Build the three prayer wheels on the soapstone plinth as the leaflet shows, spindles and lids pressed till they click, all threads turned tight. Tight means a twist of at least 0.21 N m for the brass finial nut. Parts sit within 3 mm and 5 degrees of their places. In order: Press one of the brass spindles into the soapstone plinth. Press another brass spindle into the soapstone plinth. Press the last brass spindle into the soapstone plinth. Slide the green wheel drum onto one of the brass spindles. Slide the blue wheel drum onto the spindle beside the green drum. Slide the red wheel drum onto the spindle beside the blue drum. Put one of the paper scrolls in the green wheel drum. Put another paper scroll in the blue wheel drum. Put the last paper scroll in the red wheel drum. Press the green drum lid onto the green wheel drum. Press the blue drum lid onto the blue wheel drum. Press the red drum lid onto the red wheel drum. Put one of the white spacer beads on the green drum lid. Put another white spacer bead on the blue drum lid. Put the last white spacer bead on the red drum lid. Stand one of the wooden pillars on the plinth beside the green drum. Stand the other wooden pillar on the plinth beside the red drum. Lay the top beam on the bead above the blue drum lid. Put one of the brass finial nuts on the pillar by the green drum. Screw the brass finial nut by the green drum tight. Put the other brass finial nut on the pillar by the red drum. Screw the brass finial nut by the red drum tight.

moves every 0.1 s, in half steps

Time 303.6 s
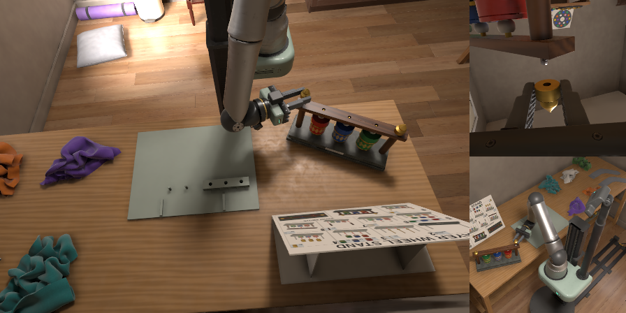C562 R545661387593502536464500593027e508575396

R504514498
R502506500502502500500
hold
R498500500500500500500
R500500500
R500506502
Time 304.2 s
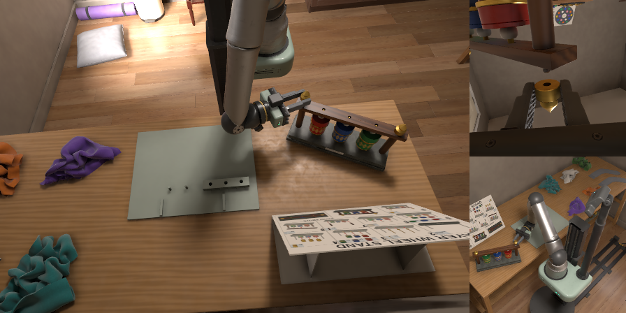C562 R545663387594501535465500594027e506578394

R502514504502498500500
R502518502
R500518500
R500516500
R500514500
